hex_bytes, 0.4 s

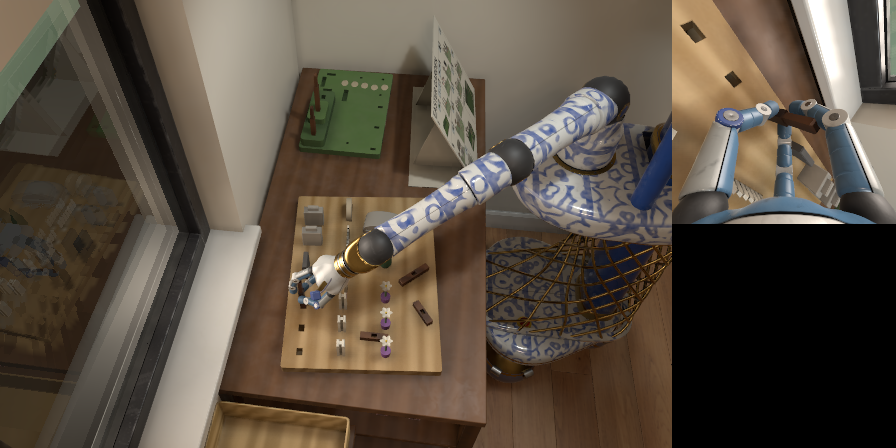R -124 1213 731, -68 73 3, -33 -34 88, 15, tips 0 -16 147, 13 8 147, -13 8 147. Base. Camera 1299, -3 79 61, 100 4 0

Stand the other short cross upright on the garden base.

8109106E87F78077FDE6A8007B681180F8008037B0840822800800800
